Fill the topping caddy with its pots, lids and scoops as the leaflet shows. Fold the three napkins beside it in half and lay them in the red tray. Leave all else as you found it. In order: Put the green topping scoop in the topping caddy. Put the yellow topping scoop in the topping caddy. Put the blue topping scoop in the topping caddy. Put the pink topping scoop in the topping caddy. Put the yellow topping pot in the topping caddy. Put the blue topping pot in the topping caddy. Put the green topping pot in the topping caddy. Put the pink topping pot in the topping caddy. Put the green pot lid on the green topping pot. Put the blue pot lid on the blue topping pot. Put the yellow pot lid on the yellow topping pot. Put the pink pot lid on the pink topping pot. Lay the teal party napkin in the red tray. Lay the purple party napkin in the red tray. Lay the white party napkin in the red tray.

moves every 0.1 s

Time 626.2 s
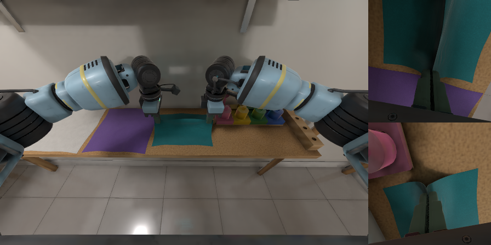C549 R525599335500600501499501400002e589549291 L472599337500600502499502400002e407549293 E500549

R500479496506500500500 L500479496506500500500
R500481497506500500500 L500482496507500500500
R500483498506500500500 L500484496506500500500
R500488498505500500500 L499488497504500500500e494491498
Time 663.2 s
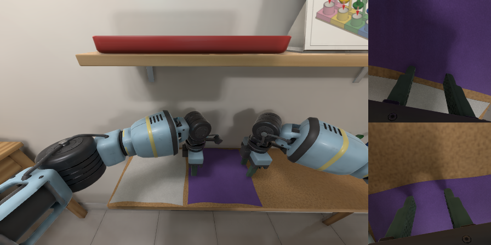C535 R562614325500600501499501400044e617561271 L508614327499600500499500400044e438559295 E500534

R500508504 L500508504
hold
hold
hold
L500500500499500500500
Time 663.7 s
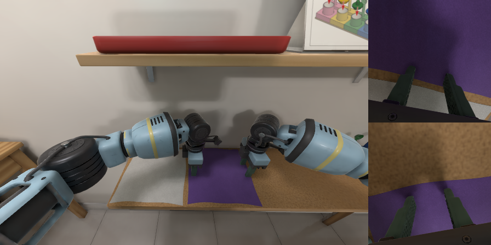C535 R562616326500600500499500400044e617562272 L509615328499600501499501400044e439560294 E500534

hold
R500499500
hold
R500499499
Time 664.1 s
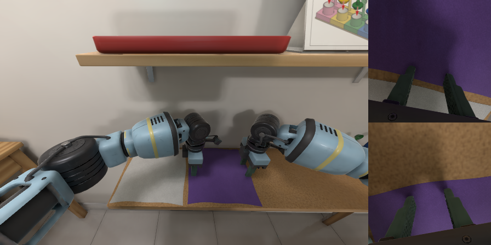C535 R562615326500600500499500400044e617562272 L509615328499600500499500400044e439560294 E500534

hold
R500500500
L500501500
R499503501 L500504500
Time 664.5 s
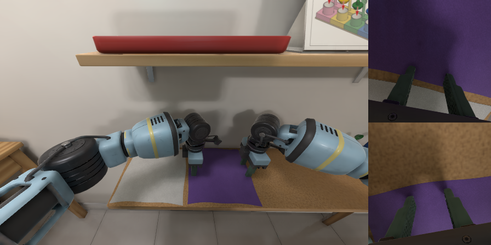C535 R562615326500600500499500400044e617562271 L509615328499600500499500400044e439560294 E500534

R499506501 L500507500
R500508500 L500507500
R500507500 L500506500
R500505500 L500505500
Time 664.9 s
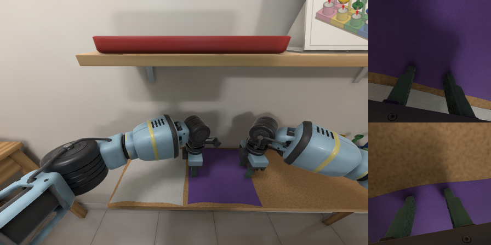C535 R561618326500600500499500400044e616563272 L509618328499600500499500400044e439562294 E500535

R500504500 L500504500
L500505500
R500504500 L500504500
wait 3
L500503500
R500503500
hold
hold
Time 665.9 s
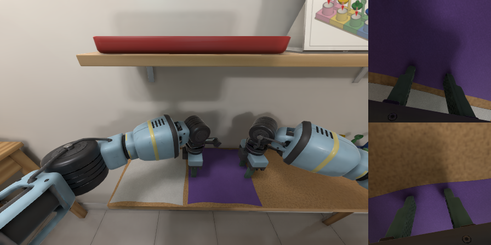C535 R562618326500600500499500400044e616563272 L509618328499600500499500400044e439562294 E500534

R500503500500500500497 L500503500500500500497
hold
R500503500500500500497 L500503500500500500497
L500504500
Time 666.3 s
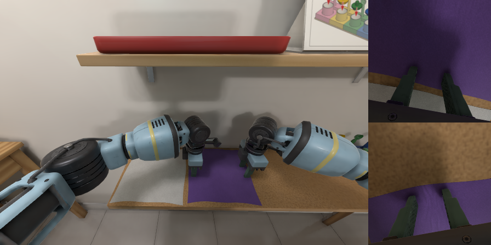C535 R561618326500600499499499400038e616563272 L509618328499600500499500400038e439562294 E500534

R501504501501500500497 L500504500500500500497
hold
R501503501500500500497 L500503501500500500497
hold
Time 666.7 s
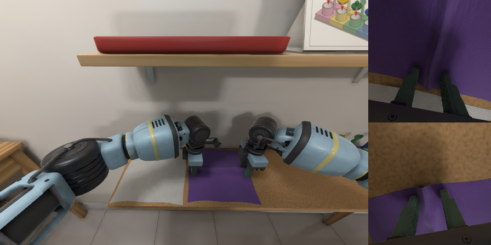C535 R562618326500600500500500400033e616563272 L509618328499600500499500400033e439562294 E500534

R500503501500500500497 L500504501500500500497
R500504500
R501504500501500500497 L499503500500500500497
R501503500
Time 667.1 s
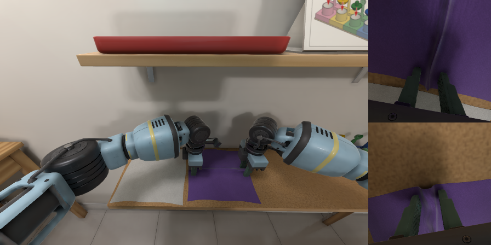C535 R562618326500600500500500400027e616563272 L509618328499600500499500400027e439562294 E500534

R501503501500500500497 L500504501500500500497
hold
R500504501500500500497 L500504500500500500497
hold
